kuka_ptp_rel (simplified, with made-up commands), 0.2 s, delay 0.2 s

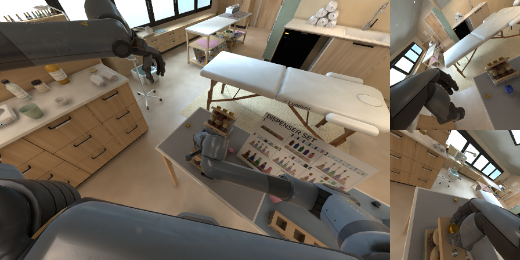R joints 32 34 -70 123 10 -79 62, 427 46 1024, -1 0 -100, 91 42 -1, 21, tips 16 27 123, 25 65 124, 6 65 125, -13 41 57. L joints 101 95 -92 122 86 -53 39, 580 252 1293, 0 0 -100, -97 24 0, 41, tips 17 -18 123, 26 -75 124, 6 -75 124, -13 -40 67. Torso joints 829. Base. Camera 123 13 1576, 60 10 -79, 17 -99 0

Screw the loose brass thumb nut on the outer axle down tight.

R: PTP_REL {A1 -1.21, A2 -6.98, A3 1.24, A4 -5.16, A5 -3.78, A6 -9.87, A7 9.13}
R: GRIP(5.6)
R: SET_thumb({thumb_x -1.2, thumb_y -7.1, thumb_z 2.0})
R: SET_index({index_x 0.0, index_y 2.1, index_z 0.0})
R: SET_middle({middle_x 0.0, middle_y 4.3, middle_z 1.5})
R: SET_ring({ring_x -0.2, ring_y 1.6, ring_z -1.6})
L: PTP_REL {A1 0.01, A2 -0.08, A3 0.00, A4 0.00, A5 -0.05, A6 -0.03, A7 0.08}
L: GRIP(40.6)
